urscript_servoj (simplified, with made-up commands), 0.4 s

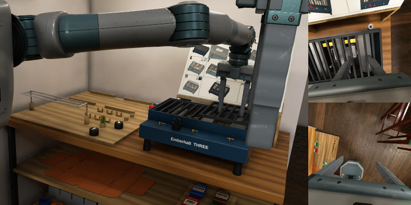R joints 117 19 -98 73 -66 98 -126, 668 -95 361, 0 0 -100, 0 -100 0, 128. L joints 100 3 99 72 78 84 8, 620 615 162, 0 1 -100, 99 -13 0, 64. Torso joints 666. Base. Camera 644 -469 468, -26 92 -27, 95 29 8
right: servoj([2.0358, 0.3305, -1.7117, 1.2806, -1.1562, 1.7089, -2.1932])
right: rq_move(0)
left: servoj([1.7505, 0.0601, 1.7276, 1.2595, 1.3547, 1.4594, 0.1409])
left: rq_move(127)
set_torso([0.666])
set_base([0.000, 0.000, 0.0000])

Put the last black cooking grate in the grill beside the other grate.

right: servoj([2.0363, 0.3329, -1.7114, 1.2842, -1.1562, 1.7081, -2.1920])
left: servoj([1.7216, 0.0663, 1.7412, 1.2467, 1.3652, 1.4481, 0.1486])
left: rq_move(147)
set_base([0.000, 0.000, -0.0001])
